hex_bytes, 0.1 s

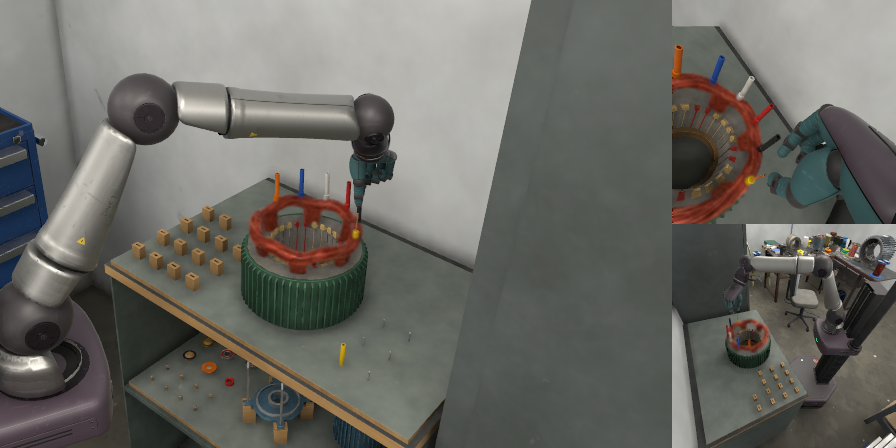R 95 678 1175, -1 100 0, 20 0 98, 10, tips 15 29 124, 16 64 126, 6 43 72, -10 41 63, -21 39 58. Base. Camera 951, 4 54 84, 100 -7 0

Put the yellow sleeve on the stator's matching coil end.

7D56D38B7800800800E60800800800800800800800800800800800800800800800800800800
